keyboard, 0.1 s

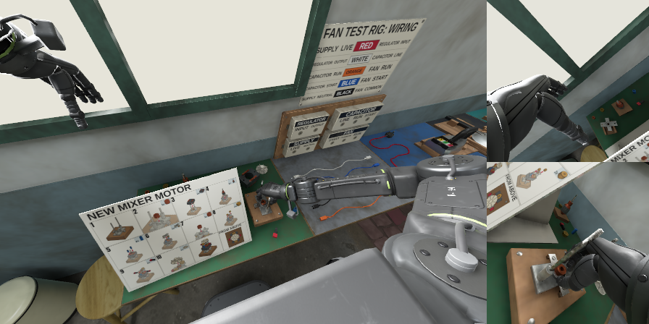R 86 598 321, -15 98 8, -85 -17 50, 25, tips 12 21 105, 20 58 106, 6 58 106, -9 34 55, -18 33 50. L -306 172 292, 0 100 0, 31 0 -95, 81, tips 13 10 103, 18 -89 104, 3 -90 105, -11 -90 102, -24 -88 86. Base. Camera 1459, 0 75 66, 100 0 0

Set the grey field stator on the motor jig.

R> r11 x1
